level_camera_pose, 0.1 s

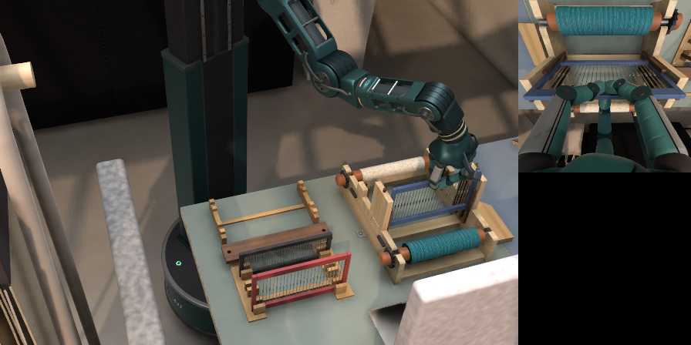R 435 1035 1039, -4 100 6, -97 -5 22, 3, tips 0 -7 151, 6 3 151, -14 8 153. Base. Camera 1238, 1 70 72, 100 -2 0
R609759510496600506403495522003t500500500i500500500m500500500 B500500500

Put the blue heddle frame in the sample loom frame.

R609765510497600505403496522001t500512492i482490488m520488488
